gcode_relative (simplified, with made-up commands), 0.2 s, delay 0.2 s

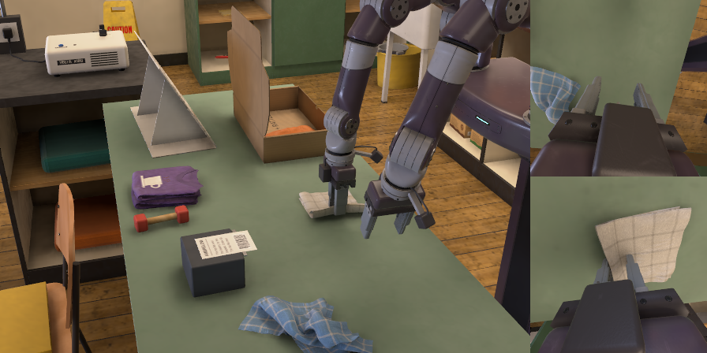R 426 -62 22, 0 -1 -100, 1 -100 1, 28. L 443 232 142, 0 -37 -93, -100 1 -1, 60. Base. Camera 917 1208 815, -21 -86 -47, -97 24 -1

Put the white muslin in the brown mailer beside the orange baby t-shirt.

T1 G91 G1 X-0.2 Y7.9 Z0.1 A0.4 B-0.1 C0.0 S56.4
